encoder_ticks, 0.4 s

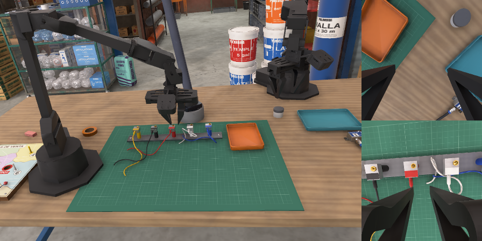R joints 74 3 114 8 62 104, 131 -132 81, -12 4 -99, 56 83 -3, 20. L joints 51 3 102 3 75 53, 282 179 141, -3 -3 -100, -4 100 -3, 66. Camera 812 -440 484, -79 38 -47, 48 87 -9
2889,2086,3348,2142,2755,3233,20,2631,2083,3207,2079,2901,2646,66

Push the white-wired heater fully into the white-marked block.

2879,2181,3277,2114,2731,3233,20,2631,2083,3207,2079,2901,2646,66
